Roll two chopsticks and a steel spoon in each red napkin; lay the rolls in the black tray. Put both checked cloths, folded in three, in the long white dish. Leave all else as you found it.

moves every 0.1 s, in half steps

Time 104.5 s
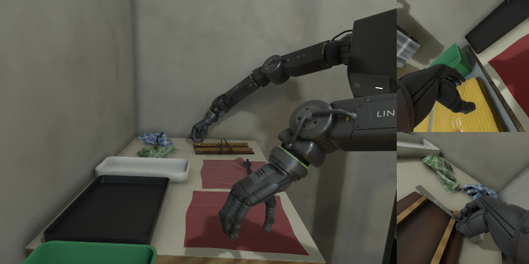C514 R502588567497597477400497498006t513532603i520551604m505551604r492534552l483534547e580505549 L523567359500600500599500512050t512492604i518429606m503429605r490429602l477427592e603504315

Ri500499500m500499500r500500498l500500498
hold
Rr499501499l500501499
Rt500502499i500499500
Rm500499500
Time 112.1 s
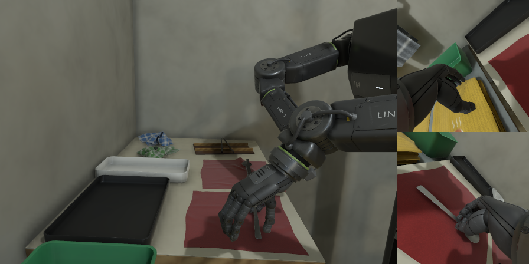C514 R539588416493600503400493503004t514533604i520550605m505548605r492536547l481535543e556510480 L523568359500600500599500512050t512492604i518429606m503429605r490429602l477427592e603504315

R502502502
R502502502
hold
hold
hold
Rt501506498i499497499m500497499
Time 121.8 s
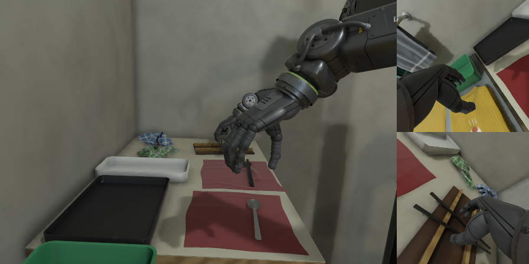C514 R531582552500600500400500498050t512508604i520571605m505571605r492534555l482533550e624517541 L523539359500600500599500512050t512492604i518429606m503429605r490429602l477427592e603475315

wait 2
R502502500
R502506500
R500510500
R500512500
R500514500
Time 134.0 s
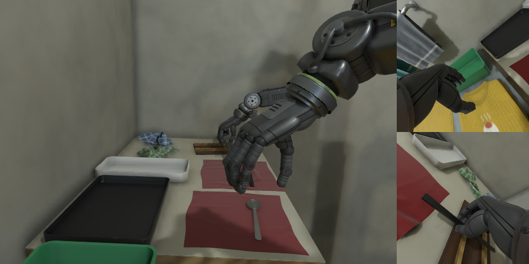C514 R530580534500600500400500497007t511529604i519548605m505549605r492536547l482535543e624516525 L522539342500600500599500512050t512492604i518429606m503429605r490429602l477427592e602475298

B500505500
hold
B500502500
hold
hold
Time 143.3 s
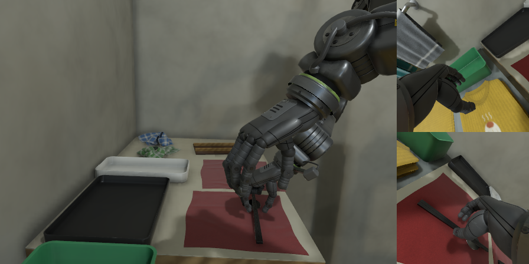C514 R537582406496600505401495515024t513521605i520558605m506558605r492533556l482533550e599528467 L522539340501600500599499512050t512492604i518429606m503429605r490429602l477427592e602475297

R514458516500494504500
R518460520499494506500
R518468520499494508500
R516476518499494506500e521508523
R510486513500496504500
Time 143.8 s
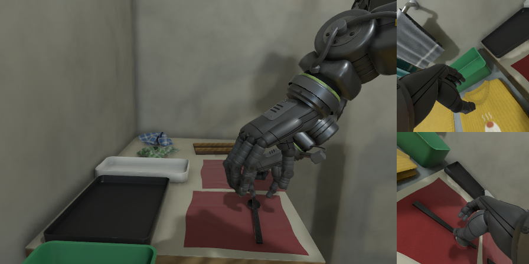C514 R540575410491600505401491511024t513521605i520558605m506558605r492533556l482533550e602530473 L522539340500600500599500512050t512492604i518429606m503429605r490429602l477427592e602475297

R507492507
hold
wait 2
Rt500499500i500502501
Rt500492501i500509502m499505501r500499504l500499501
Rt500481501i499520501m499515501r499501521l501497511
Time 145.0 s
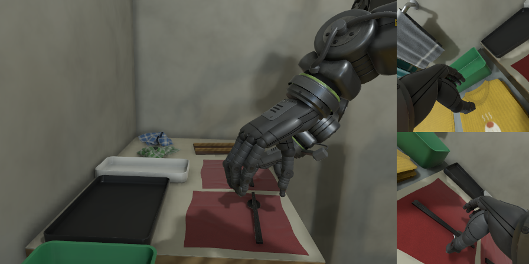C514 R540574410491599504401490510081t512491603i518588604m504589605r490582604l477578590e604530474 L522539340500600500599500512050t512492604i518429606m503429605r490429602l477427592e602475297

Ri500501500r500508498l500507497
Rt500499500l500505497
hold
hold
hold
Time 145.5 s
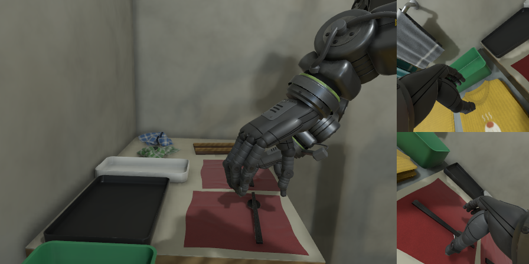C514 R540574410491599504401490510081t512489603i518589604m504590605r490590602l477586587e604530474 L522539340500600500599500512050t512492604i518429606m503429605r490429602l477427592e602475297

Rt500503501i500497501m500497500r500498500l499500500
R503500504 L507500509
R505500509t500505502r500497500l500498501 L512502518500502502500t500499500i500501500m500501500r500501500l500501500
R508500513498498500500t500505501i500498500r500496500 L519506528501504504500t501495500
R510498519496498498500t500510502i500496501m500498501r500494500l500498501 L523508539501504506500t500498500m500502500r500502500l500501500
R513498524t500504500i500495500m500494500r500496500 L530514550501506506500t500496500i500502500
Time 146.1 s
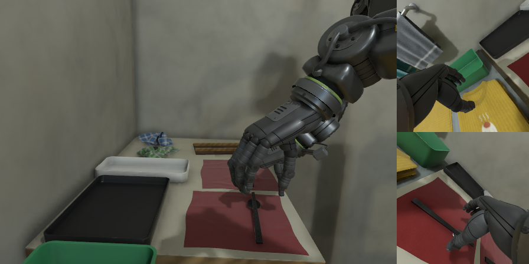C514 R541574412491600503401491510077t512496605i518585605m504587605r490584602l477582589e605530476 L524540344499600500599501511047t513489604i518430606m504430605r490430602l477429592e603476297

R515498528496498498500t500503500i500498500m500498500r500495500l500498501 L535518559501506506500t500492499i500505499m500503499r500502500l500501500
R516500530497498496500t500498499m500499500r500498500 L538524565501508506500t500499500i500500499m500501500
R516502532497498496500t500503500i500496500m500495500r500495500l500497501 L540528565501508506500i500501500m500501500r500502500l500502500
R516502532497498496500m500495500r500496500 L540532567501508506500
R518502532496498498500t500504500m500495500r500495500l500497501 L540536565501508506500t500501500i500502500m500502500r500502500l500502500
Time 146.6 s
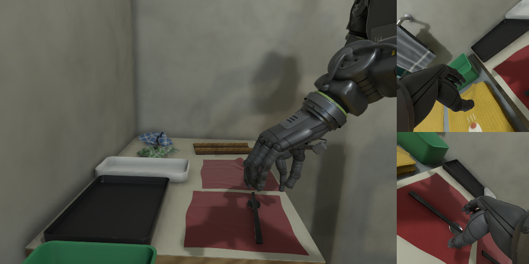C514 R544574418494600501401494508066t513500605i518579606m504580605r490578602l477578590e608531483 L532545357494600501600506505043t512487604i518432605m504432605r490432602l477431592e602483299

R518504532497498496500t500503500i500496500m500495500r500496500l500497501 L538540565501508504500t500495500i500502500m500501500
R518504532497498496500t500503500i500496500m500495500r500495500l500495501e525502527 L539542563501508504500t500499500i500502500m500502500r500502500l500502500
R518506532t500503500i500496500m500495500r500495500e529502524 L539546561502508502500t500495500i500503500
R518508532496500498500t500503500i500496500m500495500r500495500l500495500e534502522 L537550559502506502500t500501500i500502500m500502500r500502500l500502500
R518508530496500498500t500503500i500496500m500495500r500496500e527500524 L535554557502506502500t500496500i500502500m500501500
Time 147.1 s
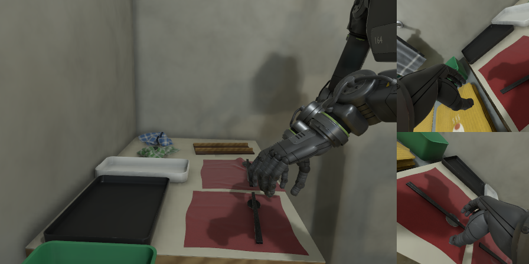C514 R547575424496600498400496507056t513505605i517573605m504573605r490571602l477572592e613531489 L539555370492600503600508500036t513484604i518436605m504435605r490435602l477433592e602494304

R518510530t500506500i500496500m500495500r500495500l500495500 L534556553502506500500t500501500m500502500r500502500l500502500
R519512528498498498500t500503500i500496500m500495500r500496500 L532558550500506500500t500496500i500502500m500501500r500501500l500501500
R519516527t500505500i500495500m500495500r500495500l500495500 L533562546500506498500t500501500i500501500m500502500r500502500l500502500
R517522522t500504500i500495500m500495500r500496500 L529566542t500496500i500502500m500501500r500501500l500501500e502542532
R514526518t500506500i500495500m500495500r500495500l500495500 L528568538500504496500t500501500i500501500m500502500r500502500l500502500
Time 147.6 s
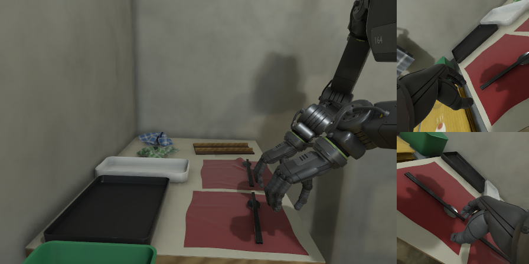C514 R551578430498600497400498507042t513511605i517566606m504565605r490564602l477565591e617531494 L546568380492600504600508496033t513483605i518438605m504437605r490437602l477435592e604505312

R512530514i500495500m500495500r500496500 L522568533501504494500t500496499i500502500m500501500l500501500
R509530509t500504500i500495500m499496500 L521568529499504492500t500501500m500502500r500502500l500502500
R507526507t500505500i500496500 L515562524t500496500m500501500l500501500
R505522505t500505499 L514554520499502494500t500500501i500501500m500502500r500502500l500502500
R505518505t500502500 L512540514t500497500i500502500m500501500
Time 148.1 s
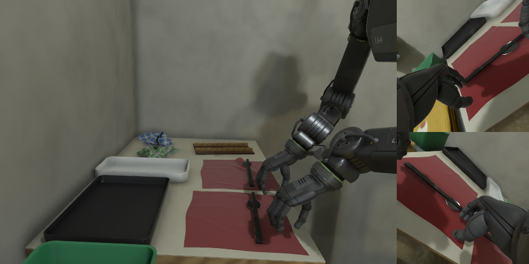C514 R553584432498600497400498507031t513517605i517560606m503560605r490560602l477562592e619531495 L549581386496600503600504494029t513480604i517440605m504439605r490439602l477437592e604512318

R504512502t500501500 L509530509500502496500t500501500i500501500m500501500
R504508502
hold
R502500500
hold
hold
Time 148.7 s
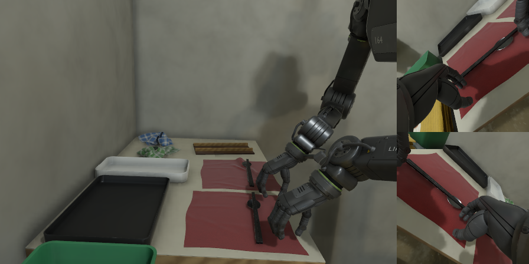C514 R553586432498600497400498506028t513519605i517560606m503560605r490560602l477562592e620531495 L551586387498600504600502493028t513481605i517441605m504440605r490440602l477438592e604514320

hold
R502502500 L502504500
R502506500 L502508500
R502510500 L502512500
R504512500498502500500 L502512502
R504512500 L502512502
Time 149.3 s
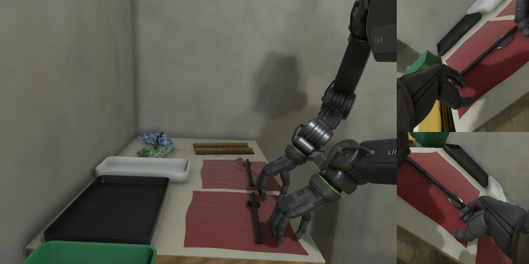C514 R553588432498600497400498507028t513519605i517560606m503560605r490560602l477562592e620531494 L550588387498600504600502493028t513481605i517441605m504440605r490440602l477438592e605514321

R502510502 L502510500
R502506502
L502502500
hold
R502500500
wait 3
R502502500 L502502500
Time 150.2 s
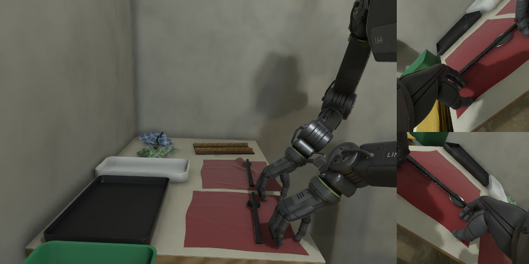C514 R553589432498600496400498507028t513519605i517560606m503560605r490560602l477562592e620531494 L551589387498600504600502493028t513481605i517441605m504440605r490440602l477438592e605515321

hold
R502504500 L502504502
R502504502 L502504502
L502506500
L500504500
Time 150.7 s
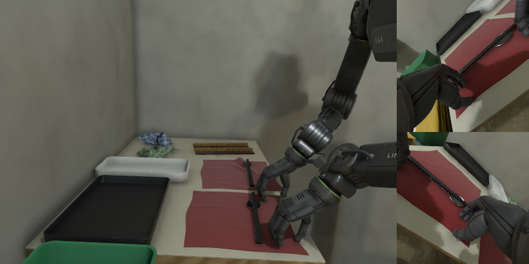C514 R553590432498600496400499507028t513519605i517560606m503560605r490560602l477562592e620531494 L551590387498600504600502493028t512480604i517441605m504440605r490440602l477438592e605515322

Lt501501500
Rm501500500
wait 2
L502504500500498500500
R502504500500500498500 L502504500500498498500
R500504500500500496500 L500504500499500496500
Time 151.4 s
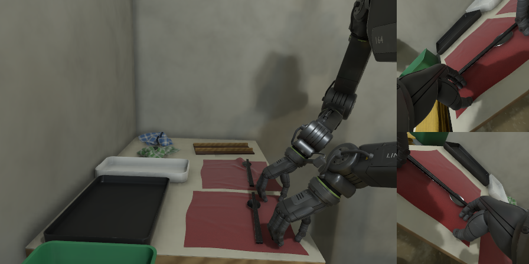C514 R553590432499600496400499507028t513519605i517560606m504560605r490560602l477562592e620531494 L551590387499600504600501493028t512481604i517441605m504440605r490440602l477438592e605515322

R500504502500500496500 L500504500499500494500t501501501
R500504502500500496500
Rm499500501
Li500499500m499500501
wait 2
Ri501501500
Rm500501501 Lm500499501
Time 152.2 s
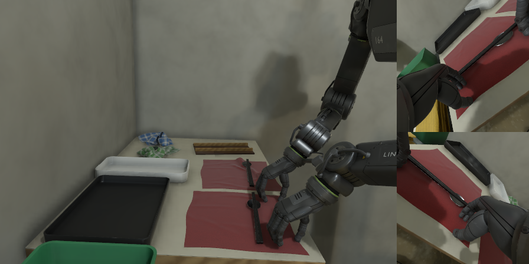C514 R553590432501600496400501507028t513519605i518559605m503559605r490560602l477562592e619531494 L550590387502600503600499493028t512481605i517440605m503441605r490440602l477438592e604515322

hold
Rm500502501 Lm500498501
Ri500501500
Rt500502500i500499500m500500501r500498500l500498500 L502504500t501498500i500502500m500500501r500502500l500502500
Rt500507499i499497500m500499500r500494500l500494500 Lt501492499m500501500r500505500l500505500
R500504502500500500500t501514496i499493498m500497499 L500504502t501485496i500506499m500503499l500505500
R498504502t502521493i499489497m500494498r500495500l500495500 L498504502t502479494i500509498m500505499r500504500l500504500
R498504502m500495499l500497500 Lt501482494i500509498m500505499r500503500l500503500
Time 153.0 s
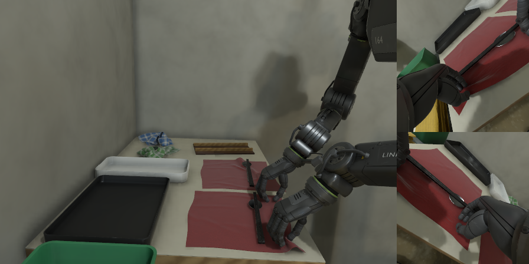C514 R553590432501600496400501507010t513532602i517553604m503555604r490555602l477556592e619531493 L550590387502600503600499493011t514468602i517446604m503444604r490445602l477443592e604515322

R498502502t501510497i500494499r500498500 L498502500i500507498m500504499r500503500l500503500
R498500502t500501501i500498501m500499501r500497500l500497500 L498502500t500494498i500505499m500504500r500504500l500504500
R498500502t498487506i501503503m500500503r500499500l500499500 L498502502i500505499
R496500501t499490504i500504502m500503502r500498500l500498500 L496502501i500506499m500503500r500503500l500503500
R496502501t500500501i501500500m500500501r500497500l500497500 L496504501t501494498m500503500r500502500l500502500
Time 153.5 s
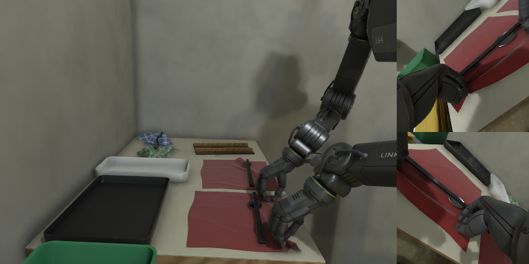C514 R552590432501600496400501507008t513530603i517549605m504552604r490551602l476553592e618531493 L549590387502600503600499493000t514461600i518450604m503451603r490450602l477448592e603515322

R496504501t500500501i500499501m500498501r500496500 L496504501t501493497i499506498r500502500l500502500
R494502501 L496504501i499506498m500502500r500502500l500502500
R496504501t499500501i500498501m500498501r500496500l501496500 Lt501492497i499507498m500502500r500502500l500502500
R496504501t499502501i500497501m500497501r500495500l501495500 L496504500
R496504501i500497501m500497501l500495500 Lr500501500
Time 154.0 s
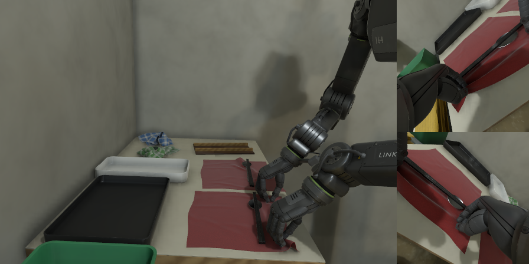C514 R551590432501600496400501507000t513533604i517544605m504547605r490545602l477547592e618531493 L548590387501600504600499493000t514460600i517451604m503453604r490453602l476451592e603515323

Rt500503500i500496500m500496500r500495500l500495500 Lt501491496i500508497m500502499r500501500l500501500
Rt500505500i500495499m500496500r500495500l500495500 L498504500r500501500
R500506502i500495498m500495500r500495500l500495500
Rt500506499
Rt500507499m500495500
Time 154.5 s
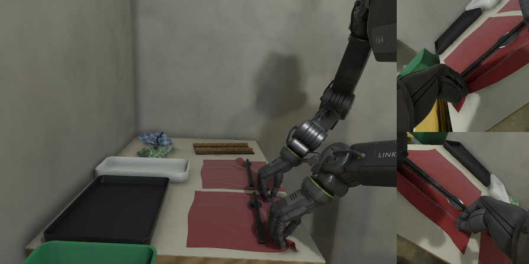C514 R551590432501600496400501507000t512534606i518542605m504541605r490539602l476540592e617531493 L548590387501600504600499493000t514460600i518451604m503453603r490454602l476452592e603515323

Rt501508497i500497499m500499499
Rt502516494i499493497m500498498
Rt503525490i498487495m500495497
Rt503525490i498486494
Rt503523490
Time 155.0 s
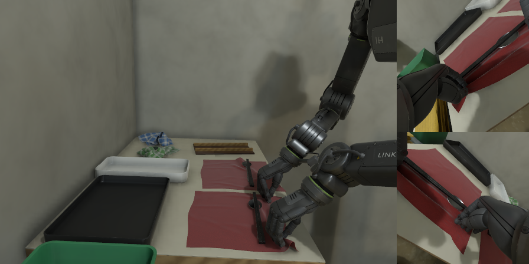C514 R550590432501600496400501507000t512544603i520539605m503539604r490538602l476540592e617531493 L548590387501600504600499493000t514460600i518451604m503453603r490454602l476452592e602515323

Ri495490495m501495498
Rt503517492i496489495m501495498
hold
hold
hold
Ri497488494
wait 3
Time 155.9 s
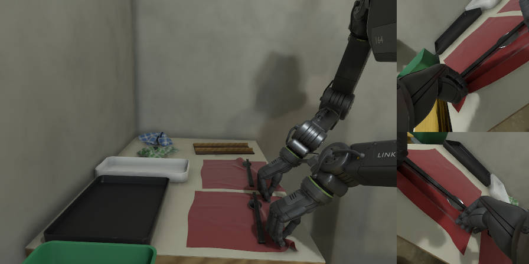C514 R550590432501600496400501507000t511546602i519540605m503538604r490538602l476540592e617531493 L548590387501600504600499493000t514460600i518451604m503453603r490454602l476452592e602515323

hold
hold
Rt504516492
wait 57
R502498502500500502500
R502494502
R504492500
R502490500500500502500
R502492500
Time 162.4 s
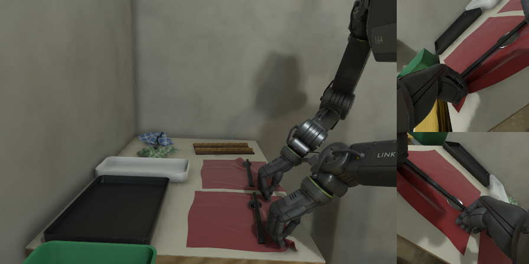C514 R551589432500600496400500507000t511546602i519540605m503539605r490538602l476540592e618531493 L548590387502600504600499493000t514460600i518451604m503453603r490454602l476452592e602515323

hold
Rt501493503i499502501m501503501r500503500l500501500
Rt501490503i499502500r500504500l500504500
Ri500501500
Rt500492502i500500499
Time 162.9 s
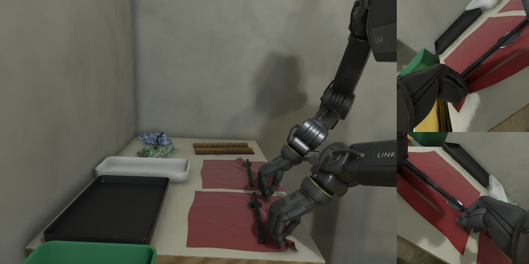C514 R551588432499600496400500507000t512544603i519542605m503540605r490542602l476543592e618531493 L548590387502600504600499493000t514460600i518451604m503453603r490454602l476452592e602515323

Rt499492501i501501500m500502501
hold
R502498500t498492501i502502500m499503501
Rt498487502i502507502m499508502r499505500l500505501
Rt497480502i503514502m498518503r500509500l500512501
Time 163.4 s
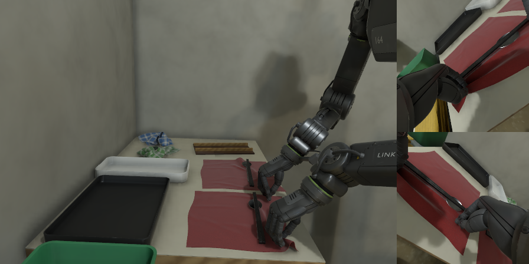C514 R551588432499600496400500507000t512542602i520541605m503539604r490543602l476545592e618531493 L548590387502600504600499493000t514460600i518451604m503453603r490454602l476452592e602515323

Rt497475502i502520502m499517502r500517500l501513500
Rm500513500l500510499
Rt500490500i500511499m501507499l501506499
Rt501497500i499504498l500505500
Ri498501499
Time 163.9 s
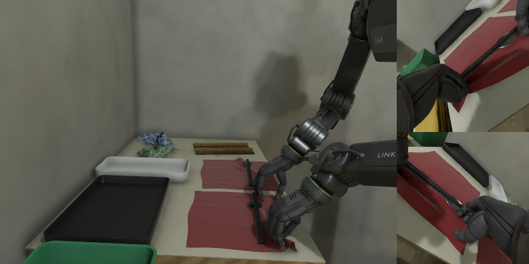C514 R551588432499600496400500507029t510518604i521561607m503559606r490560602l477559592e618531493 L548590387502600504600499493000t514460600i518451604m503453603r490454602l476452592e602515323

Rt502500500i498500499
Ri498500500
hold
R504500500t501501501
hold
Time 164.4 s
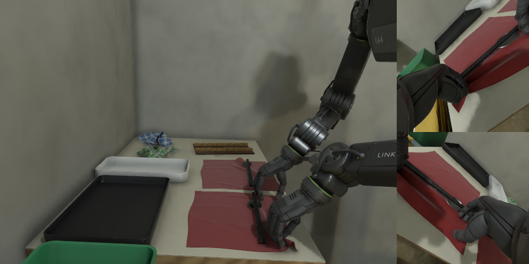C514 R551588432499600496400500507029t512518604i519560606m503560606r490560602l477561592e618531493 L548590387502600504600499493000t514460600i518451604m503453603r490454602l476452592e602515323

R506498501t501501501i499499500
Ri499499499
R506498499
R504498499502498500500
R504498499
